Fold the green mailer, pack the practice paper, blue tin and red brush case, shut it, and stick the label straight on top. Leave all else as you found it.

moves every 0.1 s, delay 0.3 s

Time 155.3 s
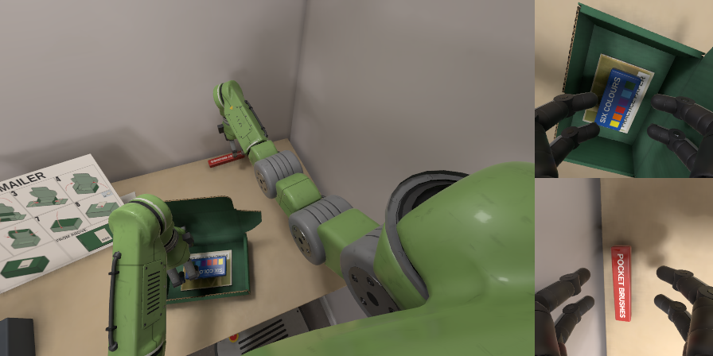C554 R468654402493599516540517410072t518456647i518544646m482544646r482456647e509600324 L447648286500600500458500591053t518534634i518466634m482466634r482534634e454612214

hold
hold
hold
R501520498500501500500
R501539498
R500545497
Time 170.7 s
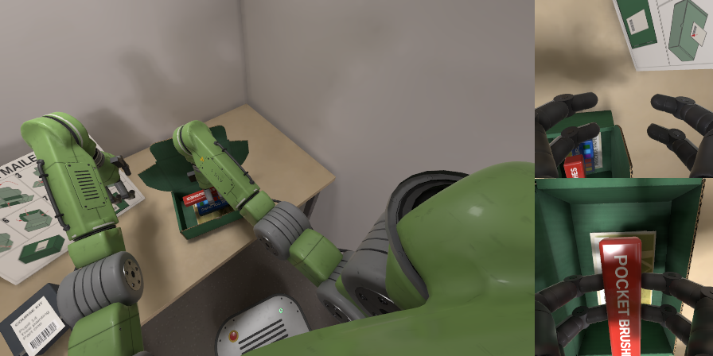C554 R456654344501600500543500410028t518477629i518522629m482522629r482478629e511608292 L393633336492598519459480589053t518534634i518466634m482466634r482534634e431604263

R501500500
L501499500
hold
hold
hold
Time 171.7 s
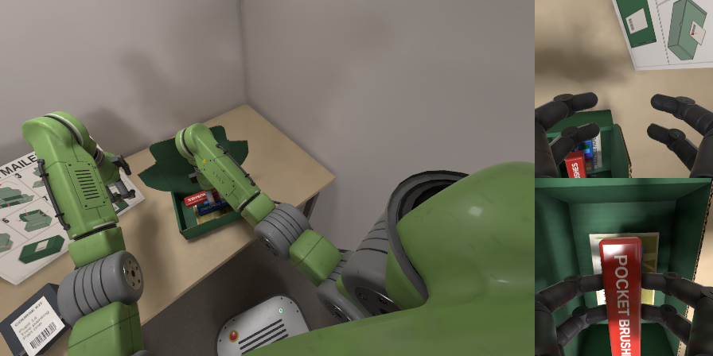C554 R456659344500600499543499410028t518477629i518522629m482522629r482478629e511610292 L393633337491598519458479589053t518534634i518466634m482466634r482534634e431604263

R501504499t499499500i500500501m500500501r500500501 L501499499
Rt500498500i500501500m500501500r500499500
Rt500498500i500502499m500502499r500498500
Rt500498500i500502499m500502499
Rt500496501i500504500m500504500r500496500
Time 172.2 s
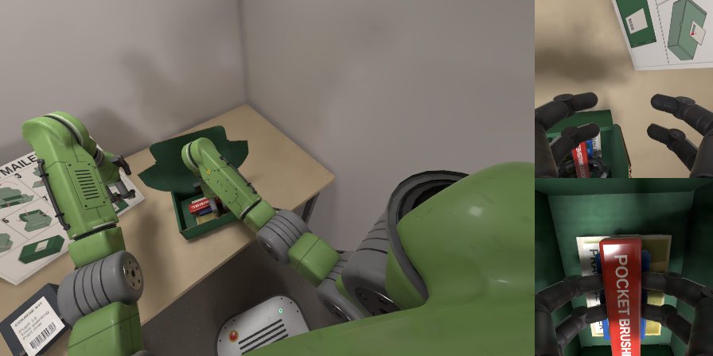C554 R456668344500600500543500410031t518476630i518523630m482523630r482477630e512616291 L393633337491598519458479589053t518534634i518466634m482466634r482534634e431604263

Rt500497500i500503500m500503500
Ri500503500
Rt500499500i500502501m500502501
Ri500502501r500499501
Rr500499501
Rm500501501
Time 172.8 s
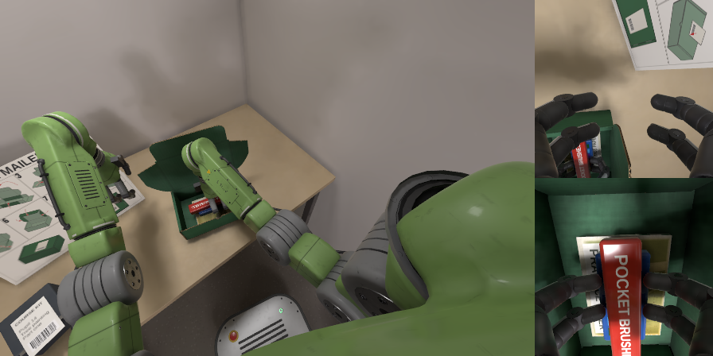C554 R456668344500600500543500410040t518471630i518527629m482528629r482472630e512616291 L393633337491598519458479589053t518534634i518466634m482466634r482534634e431604263

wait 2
R501479500
R503459500t500499501i500502501m500502500r500498500 L500499500
R514455502501501500500
R528464505501501500500t500498500i500503500m500502500r500497500
R540472508501500500500t500498501i500503501m500502501r500497501
R548479511501500500500
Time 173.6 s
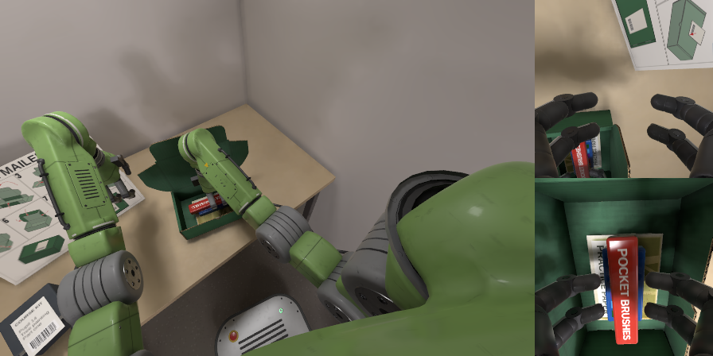C554 R457658344499600500543500410043t518470631i518529630m482530631r482470631e512612292 L393633337491598519458480589053t518534634i518466634m482466634r482534634e431604263

R551483513501500500500t500497503i500503503m500503503r500497503e523497496 Le499499501
R551483516502500500500t500498502
R549482520502500500500t500499501m500502502
R547482523503500500500
R545482526503500501500
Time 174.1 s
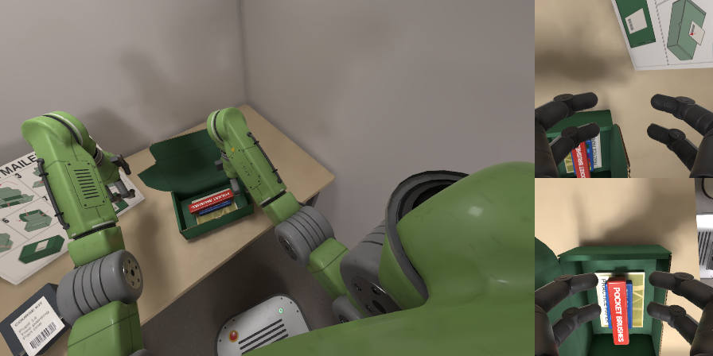C554 R479645350498600503542504409050t518467633i518533633m482533633r482466633e522608289 L392633337492598519458480589053t518534634i518466634m482466634r482534634e430603263

R540483530504500501500
R524485537505500502500
R506488544507500502500t500499501
R489490547508500502500
R481493544508500502500
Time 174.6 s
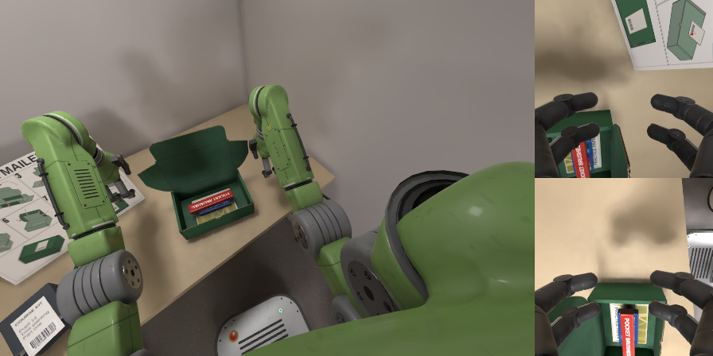C554 R501637365495599509542510410052t518467633i518534634m482534634r482465634e530603292 L392633337491598519458479589053t518534634i518466634m482466634r482534634e430603263

R485495527505500502500
R494497508
R499498499
hold
hold
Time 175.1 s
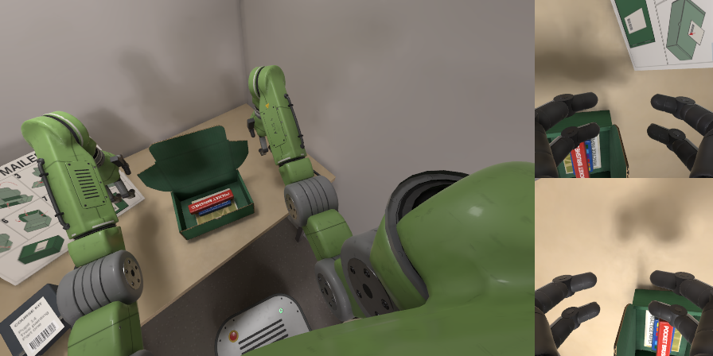C554 R496633384492598517542519411052t518466634i518534634m482534634r482465634e526602306 L393633337491598519459480589053t518534634i518466634m482466634r482534634e431603262

hold
hold
R499500499
R500500498
hold
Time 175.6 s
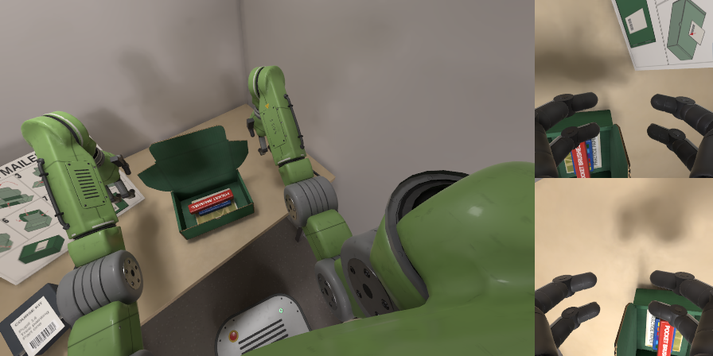C554 R495633385491598518542520411052t518466634i518534634m482534634r482465634e526602307 L392633337491598519458480589053t518534634i518466634m482466634r482534634e431603263

hold
hold
R489500494t500502498i500499500m500499500r500501500 L512501504t500498498
R478501489t500504498i500495499m500495499r500505499 L523501509t500497499i500504499m500504499r500496499
R473502487t500502498i500498497m500498497r500502497 L528501512t500499498i500502497m500502497r500498497
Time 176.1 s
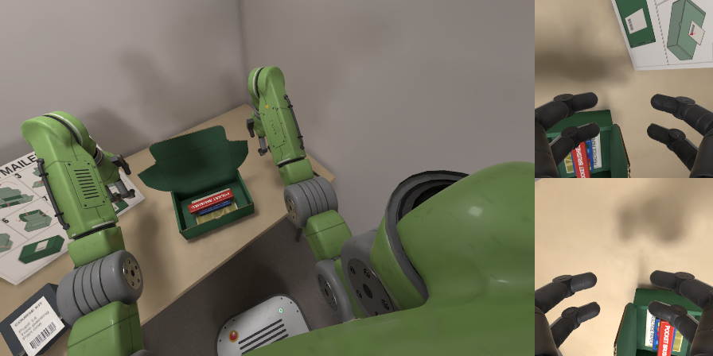C554 R495633385491598518542520411052t518466634i518534634m482534634r482465634e526602307 L392633337491598519459479589053t518534634i518466634m482466634r482534634e431603263

R473501487t500503498i500496497m500496497r500504497 L528501511t500497498i500504497m500504497r500496497
R473501487i500497498m500497498r500503498 L528501511t500497498i500503497r500497497
R475501488t500505499i500494499m500494499r500506499 L526502510t500494499i500506499m500506499r500494499
R484501492t500509500i500490500m500490500r500511500 L516501507t500491500i500510500m500510500r500490500
R494501496t500507500i500489500m500489500r500511500 L506501502i500511500m500511499r500489500
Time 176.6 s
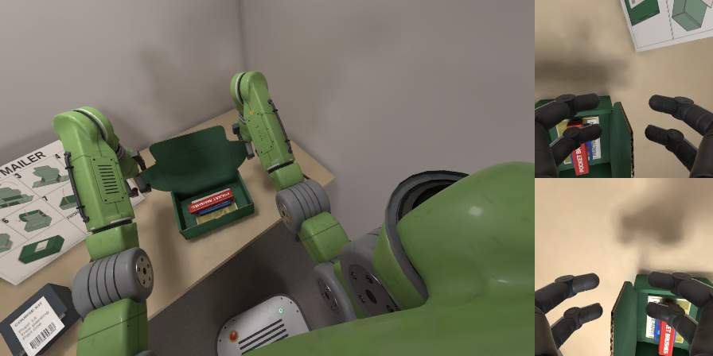C554 R483634379492598518542520411045t518469631i518530631m482530631r482469631e522603305 L404634342491598518458480589046t518531631i518469631m482469631r482531631e435604265

Ri500495500m500495500r500505500 Lt500496500i500505500m500505500r500495500
Ri500496500m500496500r500504500 Li500505500m500505500r500495500
hold
Rt500502500i500495500m500495500r500505500 Lt500498500i500505500m500505500r500495500
Rt500504500i500495500m500495500r500505500 Lt500496500i500505500m500505500r500495500
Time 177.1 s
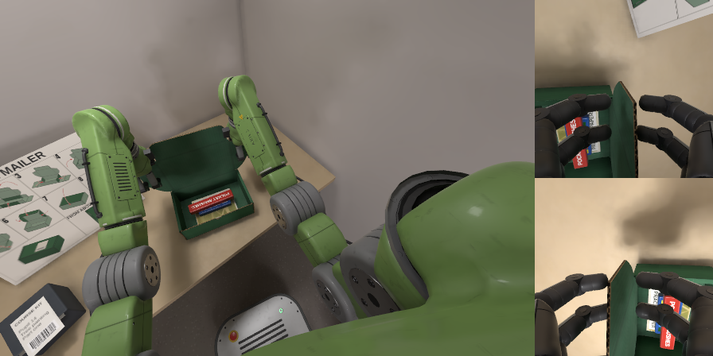C554 R478635377491598518542520411026t518478631i518520631m482520631r482480631e519604303 L410635345491598519458479589027t518522631i518480631m482480631r482520631e438605266

Rt500505500i500495500m500495500r500505500 Lt500496500i500505500m500505500r500495500
Rt500505500i500495500m500495500r500505500 Lt500496500i500505500m500505500r500495500
Rt500504500i500495500m500495500r500505500 Lt500496500i500505500m500505500r500495500
Rt500504500i500495500m500495500r500505500 Lt500496500i500505500m500505500r500495500
Rt500504500i500495500m500495500r500505500 Lt500495500i500505500m500505500r500495500
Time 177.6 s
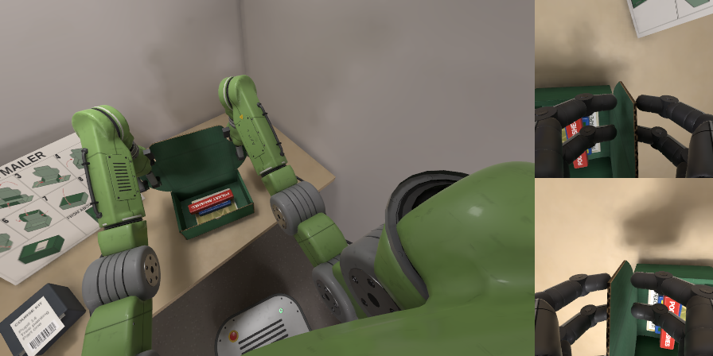C554 R478635377491598518542520411016t518482631i518514631m482514631r482486631e519604303 L410635345491598519459479589017t518518631i518486631m482486631r482514631e438605266

Rt500505500i500495500m500495500r500499500 Lt500495500i500505500m500505500r500495500
Rt500505500i500495500m500495500 Lt500495500i500505500m500501500r500495500
Rt500505500 Lt500495499i500501499m500500499r500500499
Rt501500499i500499499m500499499r500502499 Lt500495500i500500499
Rt501503497i500494496m500494496r500507496 Lt500498499i500505497m500506497r500494497
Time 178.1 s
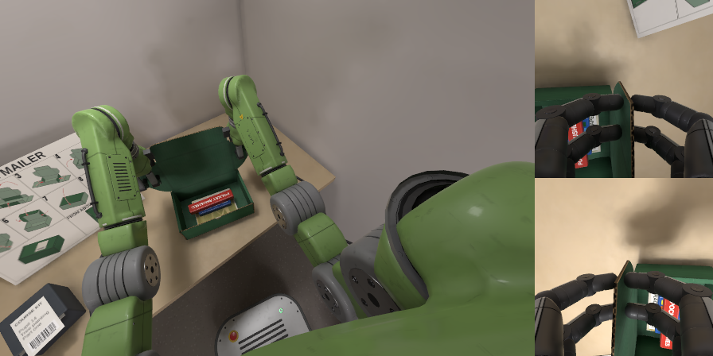C554 R478635377491598518542520411003t518489631i518507631m482507631r482489631e519604303 L410635345491598519459479589004t518512631i518492631m482492632r482508632e438605266

Rt500506495i500490493m500490493r500512494 Lt500497497i500511494m500511494r500489494
Rt500508495i500488492m500488492r500513493 Lt500494495i500516491m500515492r500485492
Lm500514492
Rr500511494 Li500513491
Rm500488492
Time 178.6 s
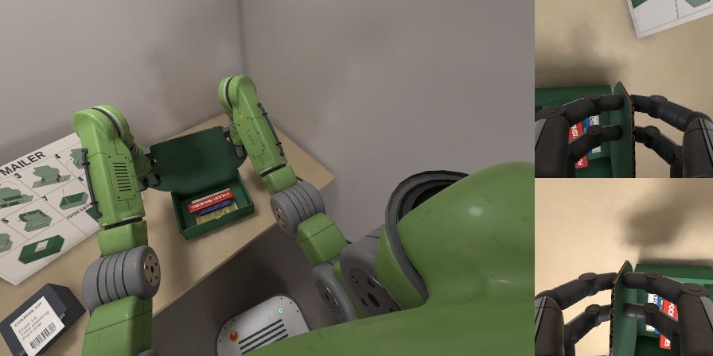C554 R478635377491598518542520411000t518490630i518506630m482506631r482490630e519604303 L410635345491598518458480589000t518509631i518493631m482492631r482508631e438605266

hold
Ri500488492 Lr500487492
hold
hold
R501497499 L500498499
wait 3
R501499497501508502500 L502500497502492499500
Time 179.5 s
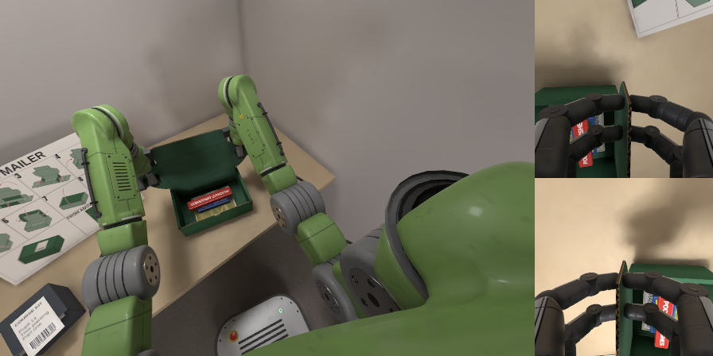C554 R478635377491598518542520411000t519491630i518506630m482506630r482491630e519604303 L410634345492598518459480589000t518509630i518494631m482493631r482507631e438605266

R502500494500515503500 L503501495503484498500
R502501493499518504500 L504502494503481497500
R502500493499518504500 L504501494502481496500
R501500494500518504500 L505501495502481496500
R501500494500518504500 L505501496503481497500
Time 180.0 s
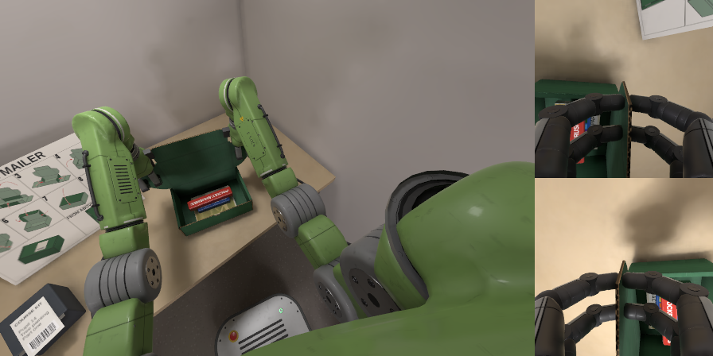C554 R478635375491598519528521406000t519491630i518505630m482506631r482491630e519605302 L410635344491598520446479581000t518509630i518494631m482493631r482507631e438606265

R500500494499518505500 L505501496503481496500
R500500494499518505500 L506500496503481496500
R499499494499518505500 L505499497503481496500
R499499494499518505500 L505499497503481496500
R498499494499518505500 L506499498503481496500
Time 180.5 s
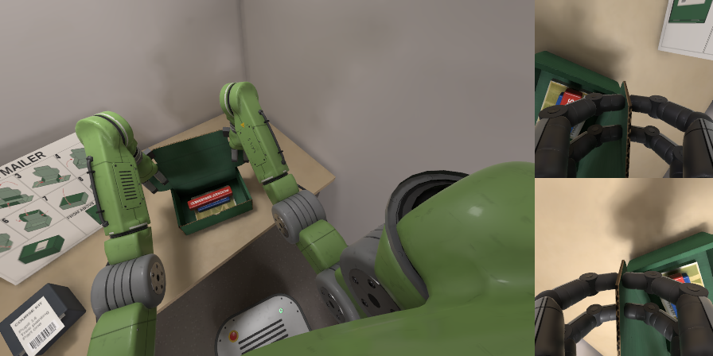C554 R479636373491597521495520402000t519491630i518505630m482506631r482491630e520609300 L412636342491597520420480557000t518509630i518494630m482493631r482507631e439610264

R498499494499518504500t500506497i501489493m501487491 L506500498503481496500
R498499494499518505500 L506499498503481496500
R497499495499518505500 L506499499503481496500
R497499495499518505500 L506499499504481496500
R497498495499518505500 L506499499504481496500
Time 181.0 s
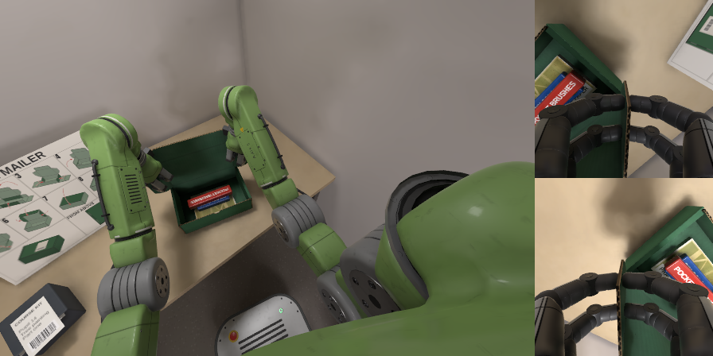C554 R478636370490597522463516409000t519491630i518505630m482506631r482491630e520611299 L415636341490597522405485525000t518509630i518494630m482493631r482507631e440612263

R497499495499518505500 L506499500503481496500
R496499496500517505500 L506499500503481496500
R496498496499518505500 L506499501503481496500
R496498496499518505500 L506499501504481496500
R496498496499518505500i501489493m501487490r501510494 L506499501504481496500i500512492m500514490
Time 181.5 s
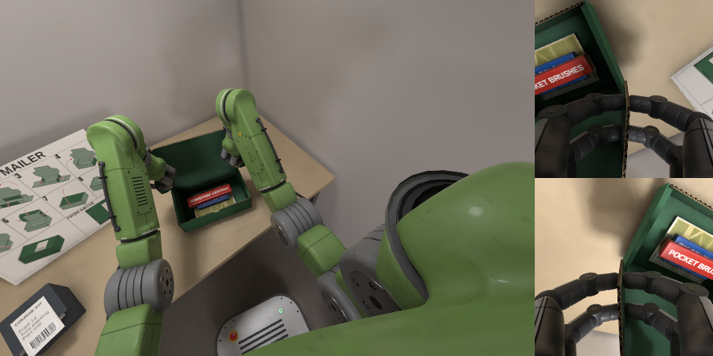C554 R476636368489597523434510426000t519491630i518505630m482506631r482491630e519614298 L418636342489597523401491491000t518509629i518494630m482493631r482507631e442615263

R495499496500517505500 L506500499505482496500
R496499495501517506500 L507503493509486499500
R498501493502516506500 L509508487514492503500
R502504488507511507500 L510513482517496506500
R506508483513505508500 L509515479518499507500
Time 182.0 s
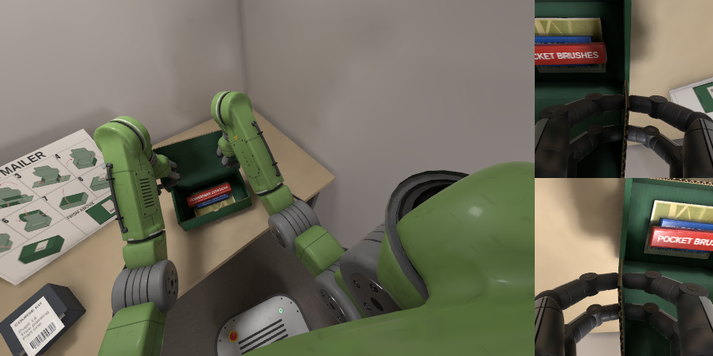C554 R473636367489596525413502450000t519491630i518505630m482506631r482491630e518616298 L421636342488596526409500458000t518509629i518494630m482493631r482507631e443618264

R509512480516502508500 L509517480518500508500
R509514481516501508500 L508519482518500509500
R508515484516500507500 L506522484519500509500
R507517485516500507500 L505524486519500508500t500495498i500512494r500487492
R506519487517501507500t499506496i501489492m501487491r501510495 L505526487519500508500e507508432
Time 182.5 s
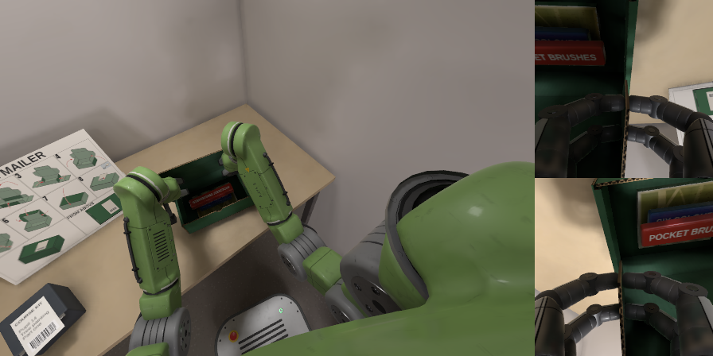C554 R475640360480587544408498462000t519490630i518505630m482506630r482491630e524630286 L425642335476582552411503454000t518509629i518494630m482493631r482507631e449636244

R506520488516501508500i501489492m501487491r501510495 L504526489518500508500
R505521490516501508500i501490492m501487491r501509495 L503520492511500505500
R504521491514501507500i501490492m501487491r501510495 L501512496504500502500
R502514494509500504500i501490492m501487491r501510495
Ri501490493m501487491r501510495 L499503499
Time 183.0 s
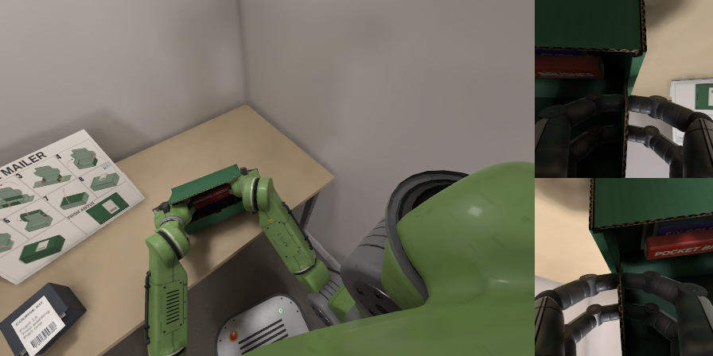C554 R478649355468566568408496461000t518490631i518504630m482506630r482491630e541643263 L427652330465558574411504455000t518508629i518494631m482493631r482507631e453643214

hold
Ri501490493m501487491r501510494
Ri501490493m501487491r501510494
Ri501490493m501487491r501510494
R499501500i501490494m501487491r501510495
hold
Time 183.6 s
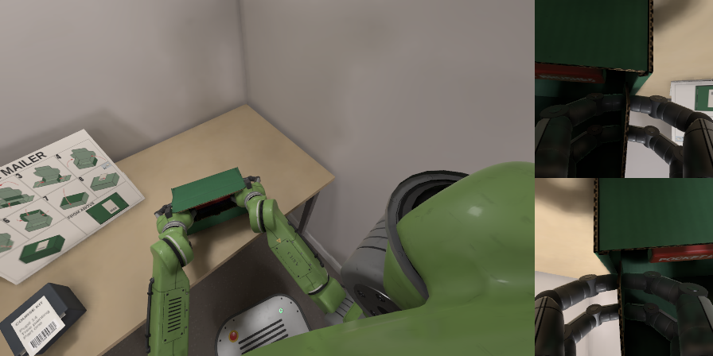C554 R479654353465556575408496460000t518490630i518504629m482506630r482491630e551644254 L428653329465556575411504455000t518509630i518495631m482493631r482507631e453644210

R499501500
Ri501490494m501488492r501510495
hold
Lt500494496i500512491
R499496502497500499500t501511493i501485489m501482487r501516490 L499496502497500498500t500490493i500517486m500519485r500481487
R498489505491500497500t501513491i501481486m501479483r501520487 L497489505491500496500t500487491i500521482m500523482r500478484
R497484508487500494500t500514491i501481486m501478483r501520487 L496484507487500494500
R496481509486500493500i501481485m501478482r501520486 L496481508486500493500
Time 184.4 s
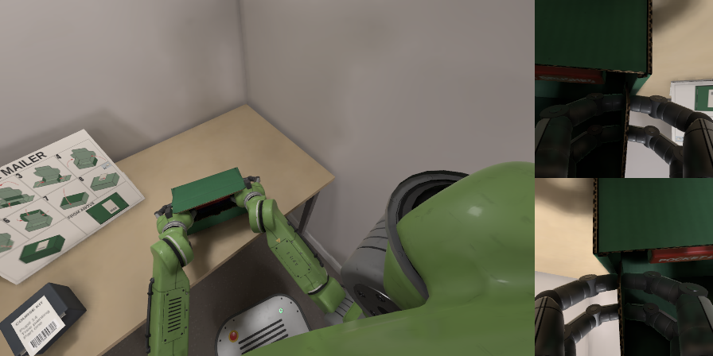C554 R478654353465557575408496460000t518490630i518504630m482505630r482491630e551644254 L427654330465556575411504455000t518509630i518495631m482493631r482507631e453644210

R497484506489501495500t500507496i501489494m501488492r501511494 L497484506489499495500t500494496i500512492m500513492r500487493
R499490502t501500500i500499500m500499500r500501500 L499490503494499497500t500501500i500501500m500501500r500499500
Rt500499500i500501500m500501500r500499500 Li500499500m500499500r500501500
Rt500498500i500502500m500502500r500498500 Lt500502500i500498500m500498500r500502500
Rt500498500i500502500m500502499r500498499 Lt500502500i500497500m500498499r500502499
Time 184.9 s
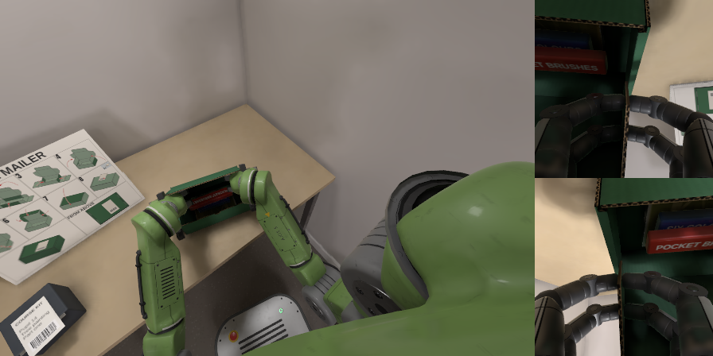C554 R477647355471573562408497461000t518490630i518505630m482505631r482491630e539642266 L426647332471573562411503454000t518509630i518495631m482493631r482507631e453641226

Rt500497500i500503500m500503499r500497499 Lt500502500i500497500m500497499r500502499
Rt500492499i500511500m500511499r500492499 Lt500508500i500489500m500491499r500509499
R500500500t500487501i500514500m500513500r500490500 Lt500513500i500487500m500489500r500512500
Lr500510500
Rt500497500r500496501 Lt500503500
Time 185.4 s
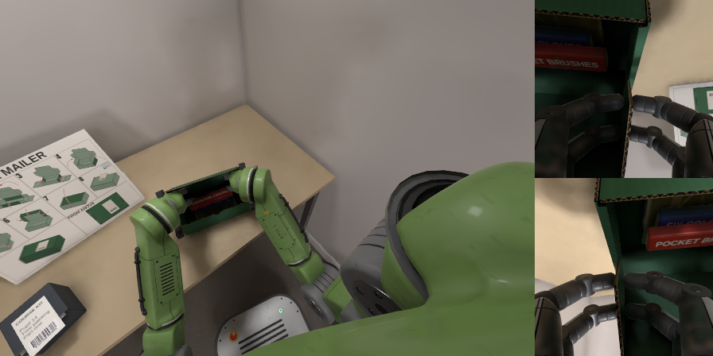C554 R477647356472573562408497462006t518486631i518508630m482509630r482488630e538642267 L426646332471573561411504454006t518513631i518492631m482489631r482510631e452641229

Rt500503499 Lt500498500
hold
hold
hold
R504492496496500498500t500498500i500503501m500503500r500497500 L500491494497500499500t500502500i500497500m500497500r500502500
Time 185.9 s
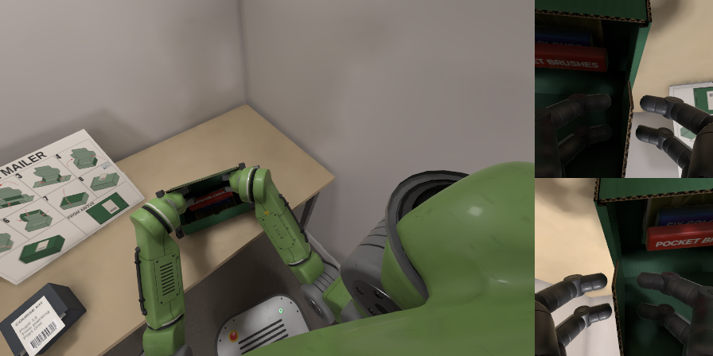C554 R477647356472573562408497462027t518478631i518521630m482521631r482479631e538642267 L426647332471573561411504454027t518522631i518479631m482479631r482521631e452641229

R510477489489500495500 L501477485490500496500
R512467483487498493500t500496500i500505500m500504500r500496500e488491515 L500470481485502494500t500503500i500496500m500496500r500504500e494483532
R510464480490494491500i500503500m500503500 L498472484484505494500i500497499
R504467479496489489500t500497500i500503500m500503500r500497500 L495480489485508496500t500503500i500497499m500497500r500503500
R498472477504484488500i500502500 L491487493486511498500
R496476475510480487500t500497500i500503500m500503500r500497500 L487492495486515499500t500503500i500498500m500497500r500503500
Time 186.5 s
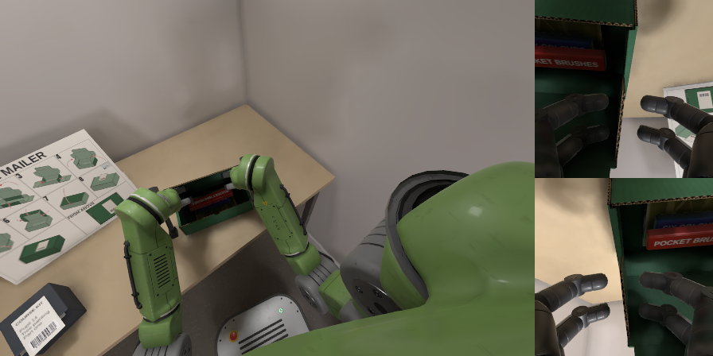C554 R481640352475581554408498461031t518477630i518524631m482524631r482476631e534638272 L426640327475581553411502455032t518524631i518477631m482477631r482523631e451638235

R495476473512477487500 L484495497485519499500i500498500
R494476473513476487500t500497500i500503500m500503500r500497500 L480496499484523500500t500503500i500497500m500497500r500503500
R493476475513476487500 L478497501484527501500
R491477478513476486500t500498500i500502500m500502500r500498500 L477499502486529501500t500503500i500497500m500497500r500503500
R488478482512476485500 L477500504489531502500
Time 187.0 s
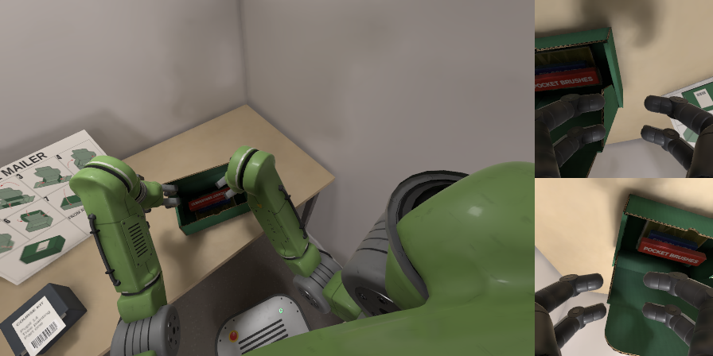C554 R481626340477581554426521437039t518472630i518528631m482528631r482473631e533631271 L421634323489594533403497477039t518527631i518473631m482473631r482527631e446624245

R483480487512476484500 L477501506492532502500t500503501i500496501m500497500r500504500
R479483492511477483500 L477501507494533502500i500497501
R477484495511478482500 L477502507496533502500t500503502i500496503m500496503r500504503
R475484497511478482500 L478502508497533502500
R475484498510477482500 L483501506498525501500m500498502
